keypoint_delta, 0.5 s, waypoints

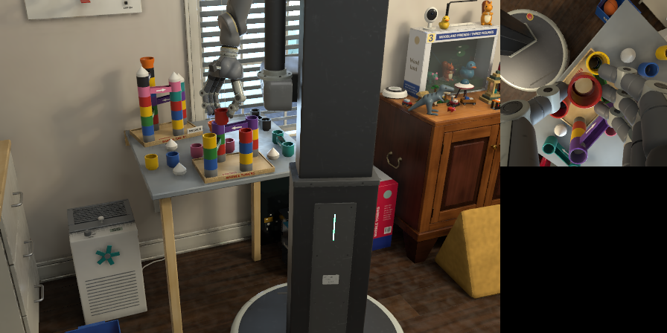R -100 561 1650, -14 96 -23, -85 0 53, 43, tips 0 -33 176, 30 28 177, 0 33 178, -30 28 177. Base. Camera 1526, -1 42 91, 100 1 0

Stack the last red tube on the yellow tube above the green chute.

R462515480474499506506499502t500504499i500501500m500494499r500500500 B500500500
